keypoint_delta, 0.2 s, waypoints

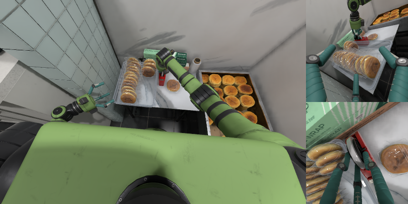R 65 594 514, 5 90 42, 99 0 -11, 33. L -237 496 272, 81 11 57, 58 0 -82, 102. Camera 695, 0 92 40, 100 0 0

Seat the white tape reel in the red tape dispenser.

R500505499513500498487500502 L500500500
